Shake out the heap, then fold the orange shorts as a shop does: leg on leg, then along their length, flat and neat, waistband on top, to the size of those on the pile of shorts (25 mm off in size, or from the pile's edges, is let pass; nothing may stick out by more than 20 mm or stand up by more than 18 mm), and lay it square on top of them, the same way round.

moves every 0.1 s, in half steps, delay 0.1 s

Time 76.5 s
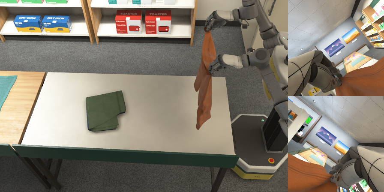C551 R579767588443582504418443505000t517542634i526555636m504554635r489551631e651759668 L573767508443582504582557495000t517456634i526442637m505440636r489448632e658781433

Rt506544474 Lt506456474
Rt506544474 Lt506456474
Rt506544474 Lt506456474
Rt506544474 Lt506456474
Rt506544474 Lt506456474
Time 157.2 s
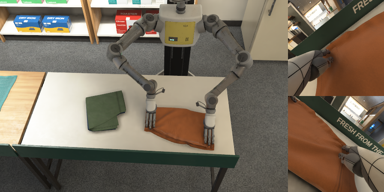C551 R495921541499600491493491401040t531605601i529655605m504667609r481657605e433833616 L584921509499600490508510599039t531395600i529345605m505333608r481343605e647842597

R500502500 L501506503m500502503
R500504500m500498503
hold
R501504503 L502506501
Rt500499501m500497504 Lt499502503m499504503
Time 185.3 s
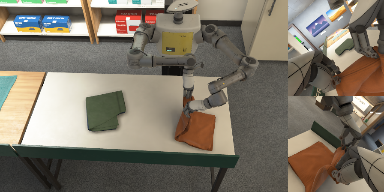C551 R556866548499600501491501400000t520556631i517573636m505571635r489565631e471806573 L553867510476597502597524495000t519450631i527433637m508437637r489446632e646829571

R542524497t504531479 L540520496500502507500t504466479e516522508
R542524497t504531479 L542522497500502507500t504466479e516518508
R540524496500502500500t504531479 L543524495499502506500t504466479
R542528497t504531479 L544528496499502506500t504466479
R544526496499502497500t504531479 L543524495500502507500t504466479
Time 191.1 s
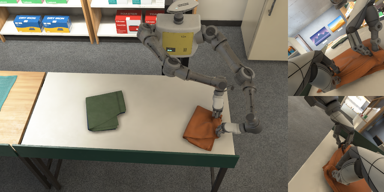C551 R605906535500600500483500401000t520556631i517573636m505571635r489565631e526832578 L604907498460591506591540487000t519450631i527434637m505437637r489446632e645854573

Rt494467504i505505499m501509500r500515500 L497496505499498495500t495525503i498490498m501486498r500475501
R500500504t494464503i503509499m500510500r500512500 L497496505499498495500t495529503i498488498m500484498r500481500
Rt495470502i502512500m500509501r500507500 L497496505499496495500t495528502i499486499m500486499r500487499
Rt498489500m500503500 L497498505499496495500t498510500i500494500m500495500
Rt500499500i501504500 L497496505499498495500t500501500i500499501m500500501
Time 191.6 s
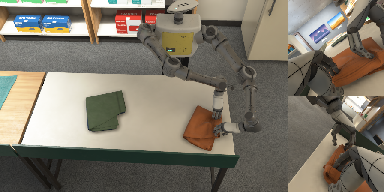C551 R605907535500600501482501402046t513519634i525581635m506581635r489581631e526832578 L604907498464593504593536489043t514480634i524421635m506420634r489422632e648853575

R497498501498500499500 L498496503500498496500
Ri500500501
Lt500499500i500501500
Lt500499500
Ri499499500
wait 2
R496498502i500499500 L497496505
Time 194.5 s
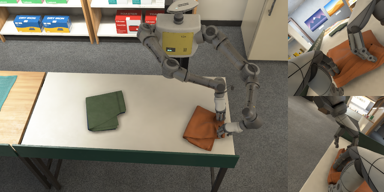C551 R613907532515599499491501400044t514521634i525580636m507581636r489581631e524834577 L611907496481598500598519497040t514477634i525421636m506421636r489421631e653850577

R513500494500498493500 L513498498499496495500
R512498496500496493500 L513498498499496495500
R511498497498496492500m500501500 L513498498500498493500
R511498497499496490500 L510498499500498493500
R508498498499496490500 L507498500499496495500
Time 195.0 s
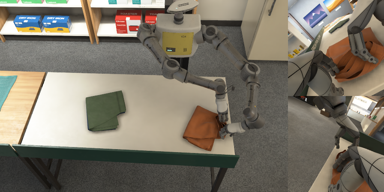C551 R617907530522598499494500400044t514521634i525580636m507580636r489581631e525836577 L615908495486599500599514500040t514477634i525421636m506421636r489421631e653849577

R505498499500498493500 L507496500500496496500
R502498501499498495500 L503496502500496496500
R499496502499496495500
R497492501 L498492503499498497500
R498488503500498500500 L496488502498496499500
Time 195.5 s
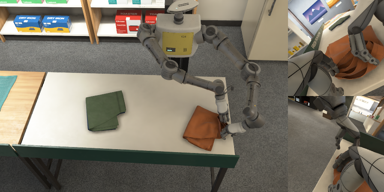C551 R618907529527596499497500400044t514521634i525580636m507581636r489581631e523837577 L616908494489599500599511503040t514477634i525421636m506421636r489421631e654848577

R497484505501498503500 L498482503e501486498
R496480507500498504500 L497478505500498500500e498486499
R494476506 L495472504500498500500
R492472505501498503500 L494472506500496500500
R492468505501498503500 L495470504
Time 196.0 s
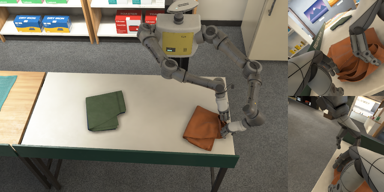C551 R618903530525597500498500400044t514521634i525580636m507581636r489581631e522835576 L616903494490599499599510505040t514477634i525421636m506421636r489421631e656845578

R491468506501498503500 L495468504500498500500
R490468508499498502500 L492466505500498500500
R490468508499498502500 L492466505500498500500
R489468507501498503500e499466502 L492466505500498500500
R489468507e499466502 L491468506500498500500
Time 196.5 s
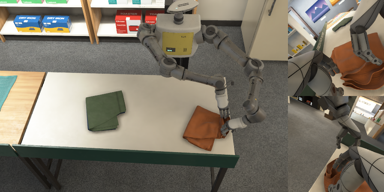C551 R615894531522597500500500400044t514521634i525580636m507581636r489581631e520827575 L614894495490599499599510508040t514477634i525421636m506421636r489421631e658840579

R489468507e496476500 L491470506
R488472509499498502500e495490497 L491472506500498500500
R488474509 L491474504
R490478508 L492476505
R494484506502500501500 L495484504
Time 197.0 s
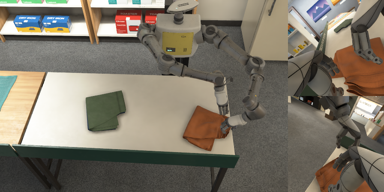C551 R613888533521598500501500400044t514521634i525580636m507581636r489581631e517822575 L613888495490599499599510509040t514477634i525421636m506421636r489421631e659838580

hold
L498498503
hold
hold
R499498506501500498500
R504500512505502491500
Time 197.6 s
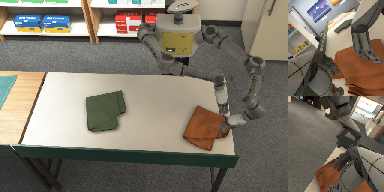C551 R613887533521598501501501400044t514521634i525580636m507581636r489581631e517821575 L613887495490599499599510509040t514477634i525421636m506421636r489421631e659837580

R511504521512504484500e495510497
R517506534522506476500e489510495
R524502545530510469500e487514494
R531498554538514460500e479518492
R534488560547520454500e480518490
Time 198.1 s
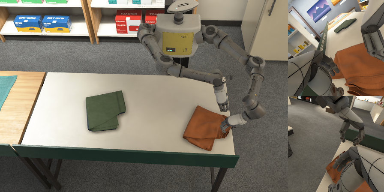C551 R618888541540590516497519402044t514521634i525580636m507581636r489581631e514822574 L613887495490599499599510509040t514477634i525421636m506421636r489421631e659837580

R536478564554526449500e469522490
R537466562565532443500e467526489
R535450554574540440500e462528489
R529434541584546439500e455532489
R520422524594552438500e453536488 Le494498494
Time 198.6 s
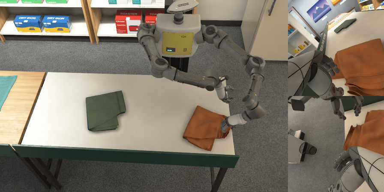C551 R630878557582544536493571430044t514521634i525580636m507581636r489581631e506826571 L613887495490599499599510509040t514477634i525421636m506421636r489421631e659837580

R510414499601560437500e450540490
R495410474609566440500e448540489
R481414451615568441500e449542492
R467420431620568442500e450540493
R455432416622568445500e449540499
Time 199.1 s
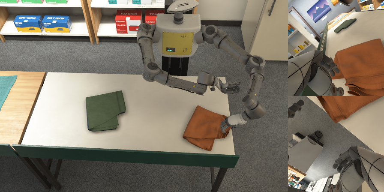C551 R631853549597477488524596515044t514521634i525580636m507581636r489581631e494831569 L613887495490599499599510509040t514477634i525421636m506421636r489421631e659836580

R442448411623568448500
R434466416621566452500
R427486423620564456500e461522499
R425506438617562461500e458522503
R424530459613558468500e467518501
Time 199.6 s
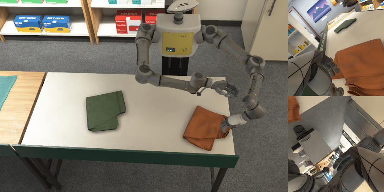C551 R614846524559500419578526557044t514521634i525580636m507581636r489581631e482835568 L613887495490599499599510509040t514477634i525421636m506421636r489421631e659836580

R426540479608556472500e468506502
R428560499606554480500e470506503
R433566518599550488500e472506504
R436570536592546495500e477504503
R439568550583542499500e477500503
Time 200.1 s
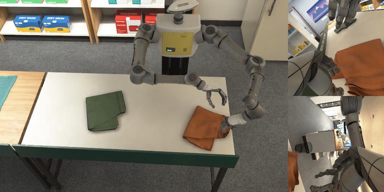C551 R595862522525569433596474510044t514521634i525580636m507581636r489581631e472837569 L613887495490599499599510509040t514477634i525421636m506421636r489421631e659836580

R443562559575538504500e480496502
R447556564566532507500e479496504
R453544562557526511500e487494502
R459534559548522510500
R465528554539518509500
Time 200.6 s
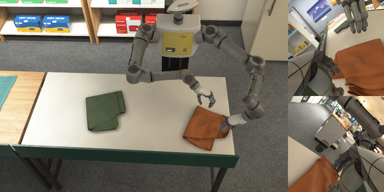C551 R580879539507598480593487467044t514521634i525580636m507581636r489581631e466837570 L613887495490599499599510509040t514477634i525421636m506421636r489421631e660836580

R471520543530514509500
R479512531521510508500
R489506519513506506500
R495500509
hold
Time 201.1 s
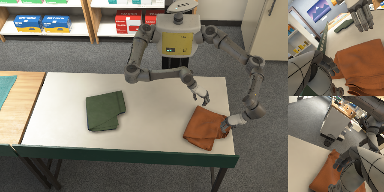C551 R575883548500600500590500456044t514521634i525580636m507581636r489581631e464837571 L613887495490599499599510509040t514477634i525421636m506421636r489421631e659837580

hold
hold
Ri500501500 L479496504500502500500t500502500i500497500m500498500r500497500
L458496503500506500500
L445498502499508497500i500498500
R498500503498500499500 L441498504499508497500t500501500
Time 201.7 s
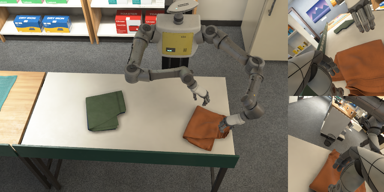C551 R575883548500600500590500456044t514521634i525581636m507581636r489581631e464836571 L609887495490599499599510507043t514478634i525419636m506420636r489419631e658837579

L437498504499510497500t500501500
R498500503 L436498505499512497500e458496472
R499502502499500497500 L433498506499512497500
L431496505499512497500
R498502503 L430498504499514497500
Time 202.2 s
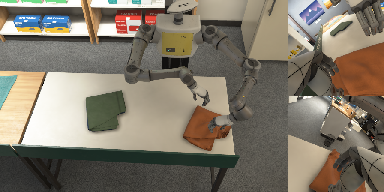C551 R575884548501600499590499456045t514521634i525581636m507581636r489581631e463838571 L591887496493600500600507497044t514480634i525419636m506419636r489418631e648837573

R498504503 L429498506499514497500
R498508503 L432500508499514497500
R498508503498498499500 L435500507499514497500
R498508503 L438500506498516496500
R496508502499500497500 L438500506498516496500e441496478
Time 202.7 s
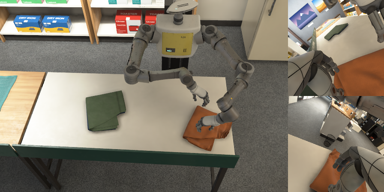C551 R575886548501600499590498457045t514521634i525581636m507581636r489581631e463839571 L576888496495600500599505485044t514480634i525419636m506419636r489418631e639838568

R496510502 L442502507499516497500
R498512503 L446502507499516497500
R499514502498500499500 L451504508499516497500
R499512502 L455502505498514496500
R498514503 L458504507499514495500
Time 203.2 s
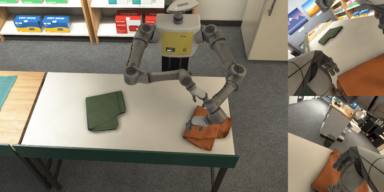C551 R574889548503600499590497457045t514521634i525581636m507581636r489581631e462842571 L561889497498600500596502471044t514480634i525419636m506419636r489418631e625837563

R498516503499500497500 L463508508499512495500
R498522503 L467520512499512495500
R498528503 L471534513496510495500
R498534503498500499500 L477542514496508495500
R498536503 L484540511498506496500e473516495
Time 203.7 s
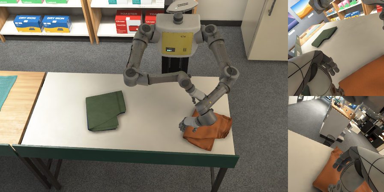C551 R574895548504600498590496457045t514521634i525581636m507581636r489581631e461848572 L552895499503600498591497460044t514480634i525419636m506419636r489418631e615840561

R499534502498500499500 L490536508499506497500e473514498
R499532502 L494532506e478514498
R499528502 L500530504e486518501
R498528503 L501530503
R499526502 L501526503
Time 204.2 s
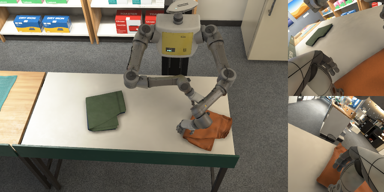C551 R574904548505600497590495457045t514521634i525581636m507581636r489581631e461855573 L550904500504600498590495457044t514480634i525419636m506419636r489418631e612844561

R499524502 L498524503
R499520502 L500520504
R501518503 L500518504
R501510503
hold
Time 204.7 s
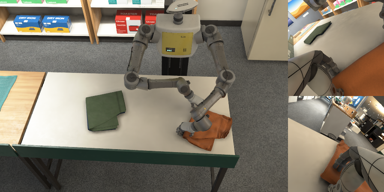C551 R574910548505600497590495457045t514521634i525581636m507581636r489581631e461859574 L550910500504600498590495457044t514480634i525419636m506419636r489418631e612847561

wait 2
R499500502
hold
L501500503
R501500503
hold
L501498503
